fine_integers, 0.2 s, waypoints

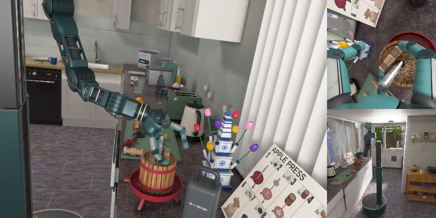R 471 -507 1052, 56 -20 -80, -75 27 -60, 83, tips 0 -49 153, 44 25 152, -44 25 152. Base. Camera 167 -1250 1452, 31 90 -30, 95 -29 12
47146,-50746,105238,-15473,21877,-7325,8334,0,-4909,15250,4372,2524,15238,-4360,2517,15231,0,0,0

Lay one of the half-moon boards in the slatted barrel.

47179,-50732,105162,-15476,21878,-7325,6787,0,-5809,15250,3172,1824,15038,-3260,1917,15031,-1,0,-3
